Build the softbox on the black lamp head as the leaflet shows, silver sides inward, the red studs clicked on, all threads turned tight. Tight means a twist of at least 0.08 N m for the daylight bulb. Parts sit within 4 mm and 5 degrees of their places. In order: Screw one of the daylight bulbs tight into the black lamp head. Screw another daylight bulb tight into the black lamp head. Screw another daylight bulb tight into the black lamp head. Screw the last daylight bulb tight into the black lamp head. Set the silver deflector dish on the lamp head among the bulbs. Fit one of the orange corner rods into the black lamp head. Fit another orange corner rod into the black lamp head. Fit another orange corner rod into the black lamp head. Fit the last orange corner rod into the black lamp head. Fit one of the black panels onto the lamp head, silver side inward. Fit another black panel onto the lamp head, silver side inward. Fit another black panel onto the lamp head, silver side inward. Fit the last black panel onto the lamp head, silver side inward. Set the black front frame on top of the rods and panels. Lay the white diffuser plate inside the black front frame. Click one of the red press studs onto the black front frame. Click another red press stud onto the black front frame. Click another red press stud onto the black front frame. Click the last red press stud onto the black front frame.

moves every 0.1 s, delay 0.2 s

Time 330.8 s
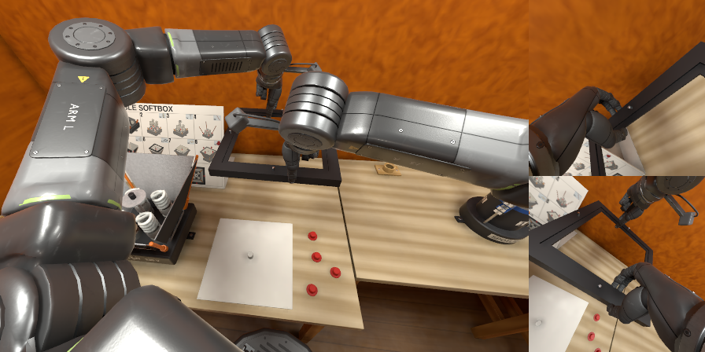C545 R515582333500600500513500599030t514524624i523569625m506569625r490543556l478542551e585540276 L504582400483599502486500401030t515477624i524432625m507432625r490458556l478458551e440528334 E530543

hold
B498502500
B493506501
B485513501
B477520502
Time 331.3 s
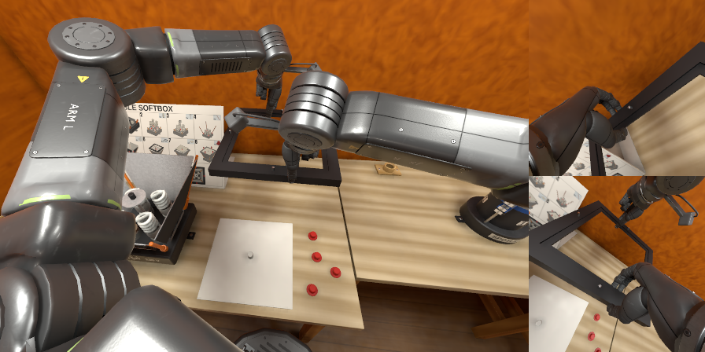C545 R514583333500600499513501599030t514524624i523569625m506569625r490543556l478542551e584540276 L503582400483598502486500401030t515477624i524432625m507432625r490458556l478458551e439528334 E530543

B470526502
B463532503
B458537503
B454541504
B451543504
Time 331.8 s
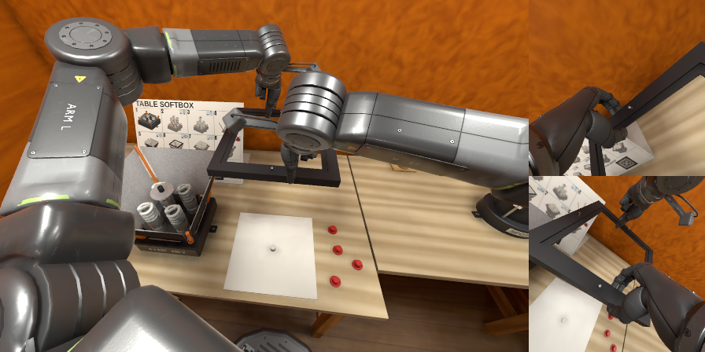C545 R514582332500600500513500599030t514524624i523569625m506569625r490543556l478542551e584540276 L503582400483599503486500401030t515477624i524432625m507432625r490458556l478458551e438528334 E530543

Rt503526492m500488495 B449544504
B448545504
B448544504
B450543504
B453541504
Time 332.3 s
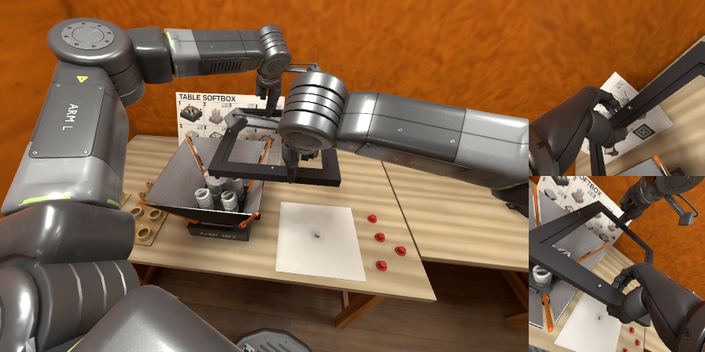C545 R515582333500600500513500599030t515524624i523569625m507569625r490543556l478542551e588540277 L504582400483599503486500401030t515477624i524432625m507432625r490458556l478458551e443528335 E530543

B457538504
B462533503
B469527502
B476521502
B483514501
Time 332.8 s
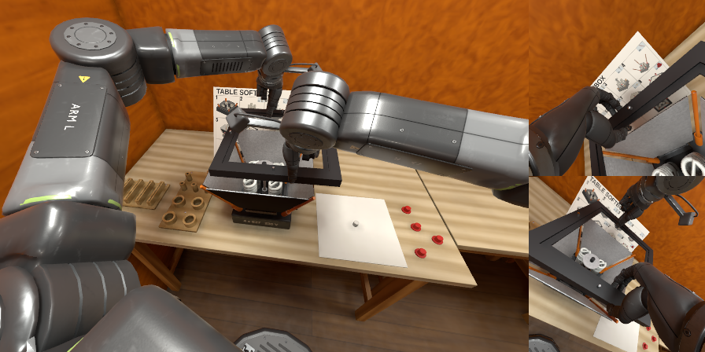C545 R516582333501600500513500599030t515524624i523569625m507569625r490543556l478542551e587540276 L504582400484599503486500401030t515477624i524432625m507432625r490458556l478458551e441528335 E530543

Lt501474492r500499500 B491508501
hold
hold
hold
hold
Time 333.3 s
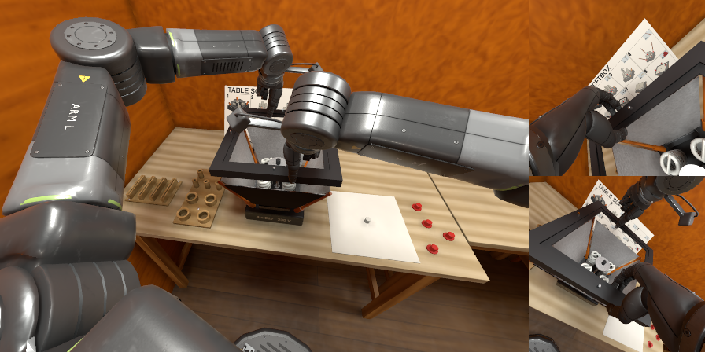C545 R515582333500600500513500599030t515524624i523569625m507569625r490543556l478542551e585540276 L504582400483599503486500401030t515477624i524432625m507432625r490457556l478458551e440528334 E530543

L498498498500500500500
hold
L500498498
hold
hold
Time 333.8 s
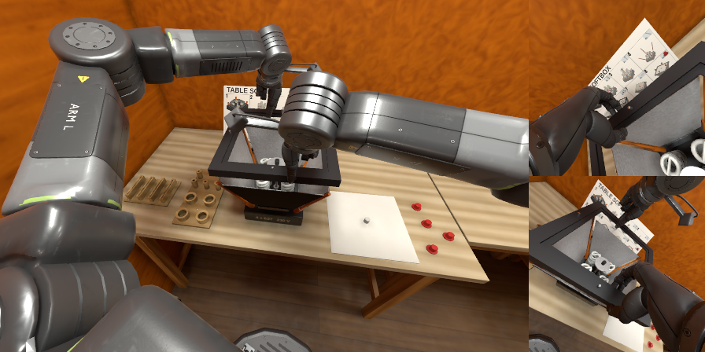C545 R515582333500600500513500599030t515524624i523569625m507569625r490543556l478542551e585540276 L504582400483599502486500401030t515477624i524432625m507432625r490457556l478458551e440528334 E530543

R499504497e498496500 L501504497
R498510496500501500500e498492499 L501510496500501500500
R498515496e498496500 L500515497
R500516498e500504501 L500516498
R501516498e500508502 L500516499
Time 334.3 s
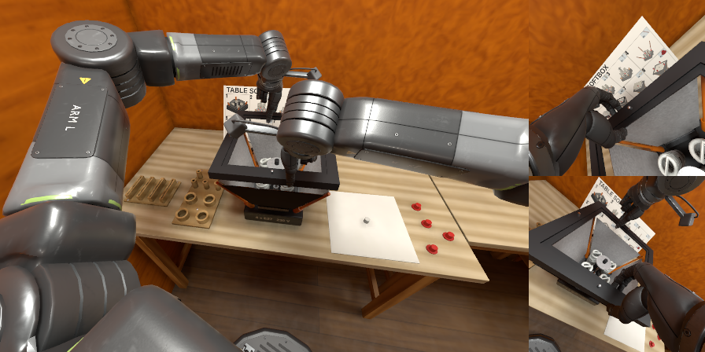C545 R514586332500600500514500599030t515524624i523569625m507569625r490543556l478542551e584538276 L504586399483599502485500401030t515477624i524432625m507432625r490457556l478458551e439529335 E530543

R501516498 L501515499
R501512498 L501511498
R500508498 L500508498
R500503498
hold
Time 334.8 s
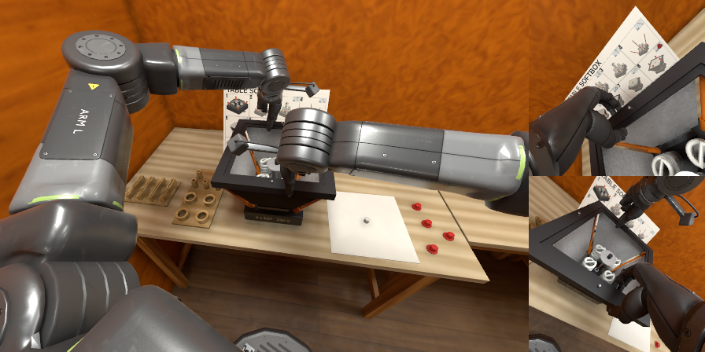C545 R514593332500600499514501599030t515524624i523569625m507569625r490543556l478542551e585542277 L504594399483599502485500401030t515477624i524432625m507432625r490457556l478458551e439532336 E530543

hold
hold
R501499499
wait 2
R500500498t501518496i499491498m499492498 L500500498t500483496i499509498m499508497
Rt500504500i500498500m500498500 Lt500496500i500502500m500502500
Rt500499500i500501500m500501500 Lt500501500i500499500m500499500
Rt500499500i500502500m500501500 L500500499t500501500i500499500m500498500
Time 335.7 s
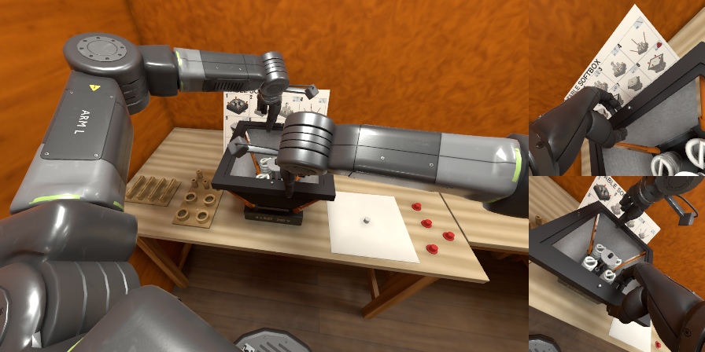C545 R514594332500600500514500599031t515523624i523569625m506569625r490543556l478542551e585542277 L504594399483599503485500401031t515478624i524432625m506432625r490457556l478458551e439532336 E530543

R501500499t500499500i500502500m500502500 Lt500501500i500498500m500498500
Rt500498500i500502500m500502500 Lt500502500i500497500m500498500
Rt500493500i500506500m500507500r500499502l500499501 Lt500506500i500493500m500493500r500501502l500501501
Rt500492500i500508500m500508500r500496504l501498505 Lt500507500i500492500m500491500r500503503l501503503
Rt500494500r500499505l500499504 Lt500505500r500502506l500501504
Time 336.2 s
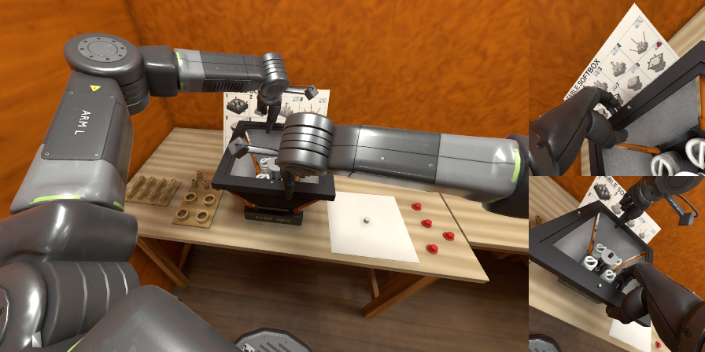C545 R515594332500600499514501599038t515520625i524573625m506573625r490543556l478541551e585542277 L504594399483599502485500401039t515481624i524427625m507428625r490457556l478458551e439532336 E530543

Rr500499503l501498504 Lr500501504l501501503
Rr500501505l501499504 Lr500500503l501500506
Rl501499504 Li499499500r500500502
Lr500500502
R500494498t500501500r500500502 L501493498r500500502
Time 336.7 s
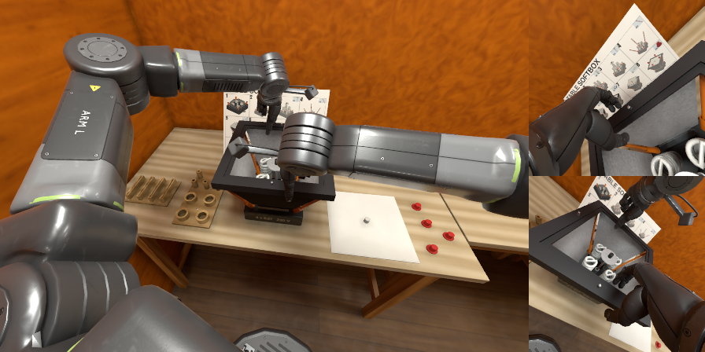C545 R515594332500600499514501599051t515514625i524579625m506579625r490541563l479539558e585542277 L504594399483599502485500401050t515486624i524421625m507421625r490460562l479461558e439532336 E530543

R500486498l500500501 L501484498r500500502
R501475498 L502474498r500500502
R502467498500502500500r500499501 L504469496500500499500
R509460495500505500500 L513465490500500498500e506485496
R520456491500507500500 L525462483500500498500e514481495
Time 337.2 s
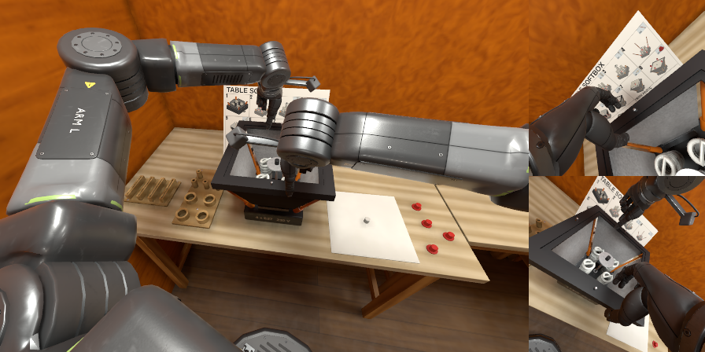C545 R515584332500600499516501599050t515514625i524579625m506579625r490541566l479539560e585538276 L505585399484599502485500401051t515486624i523421625m507421625r490460565l479460559e439530335 E530543

R534456485501507500500 L534458479500500497500e520480495
R547462480500506500500 L537454477499500496500e522480494
R555469477500505500500 L528450482499500495500
R557477475500504500500 L511450491499500495500
R556483473500504500500 L491458503499500495500
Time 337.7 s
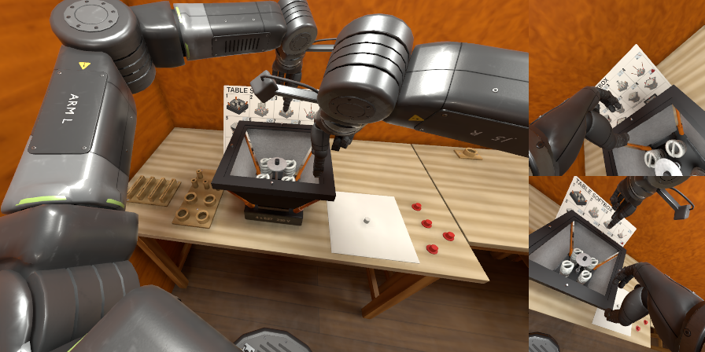C545 R535566324500600500526500596050t515514625i524579625m506579625r490540566l479539560e597528266 L519563390490600502485500401051t515486624i523421625m507421625r490460565l479460559e447520332 E530543

R555488469500504500500 L476468512499500494500
R555493465500505500500 L468487517499500495500
R554498462499505500500 L466507519500500496500e473510500
R553503460499506500500 L472525515500500497500
R552506459499507500500 L482536510
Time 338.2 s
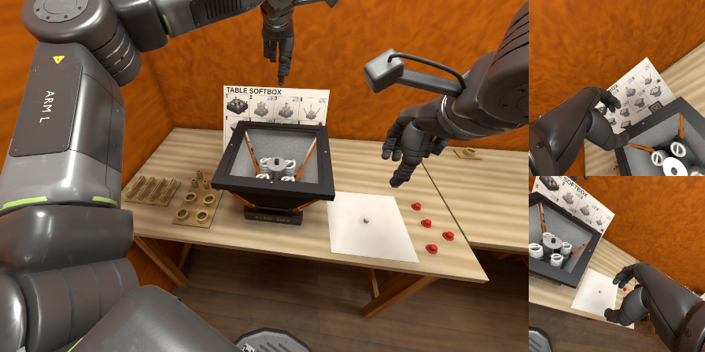C545 R560562310500600501533500594050t515514625i524579625m506579625r490540566l479539560e618530244 L509554396498600500485500401051t515486624i523421625m507421625r490460565l479460559e439520331 E530543

R551507459500507500500 L491536504
R552507460500506499500 L497528501
R554506462500505499500 L499516499
R556505466499505500500
R559503471499505500500
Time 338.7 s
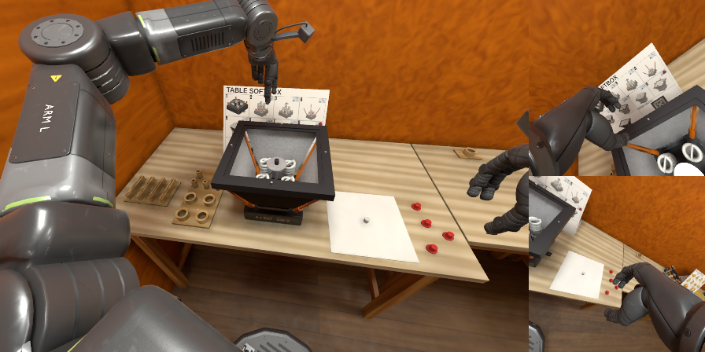C545 R586566291500600501543499590050t515514625i524579625m506579625r490540566l479539560e631539215 L504569400500600500485500401051t515486624i523421625m507421625r490460565l479460559e433527333 E530543

R560501475500505500500
R555499480500504500500
R548498483500503500500
R536499488500502499500
R525499492
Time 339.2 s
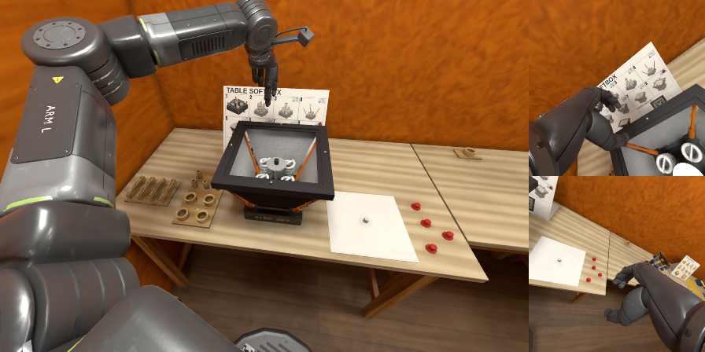C545 R614566279499600500549500587050t515514625i524579625m506579625r490540566l479539560e631548191 L503570400500600500485500401051t515486624i523421625m507421625r490460565l479460559e432527333 E530543

R514499495
hold
hold
hold
hold
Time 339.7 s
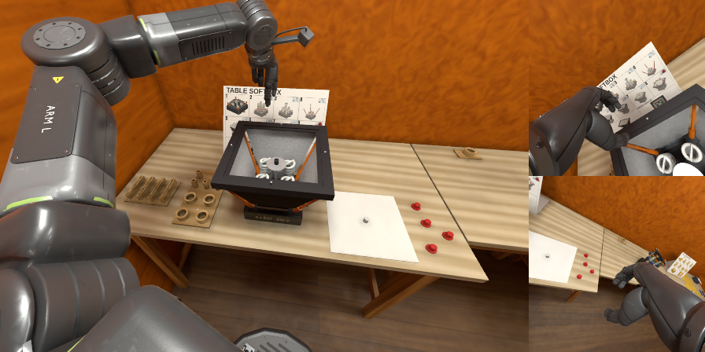C545 R621567277500600500550500587050t515514625i524579625m506579625r490540566l479539560e631549186 L503570400500600500485500401051t515486624i523421625m507421625r490460565l479460559e433527333 E530543

hold
L499500500
R498499500 L498500500
hold
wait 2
B500499500
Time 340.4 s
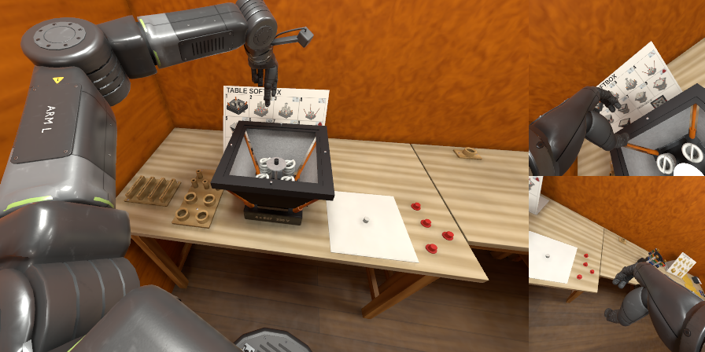C545 R621567277500600500550500587050t515514625i524579625m506579625r490540566l479539560e631549187 L503570400499600500485500401051t515486624i523421625m507421625r490460565l479460559e432527333 E530543

B503493499
B507481497
B512468495
B515456493
B518448491
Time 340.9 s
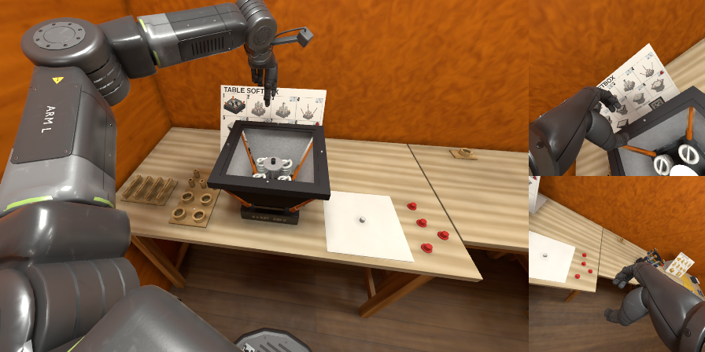C545 R622566277501600500550499587050t515514625i524579625m506579625r490540566l479539560e631549187 L504570400500600500485500401051t515486624i523421625m507421625r490460565l479460559e432527333 E530543

B520444490
B520444490
R496498501500500500500 B519448491
B516456493
R495497500 B512465494
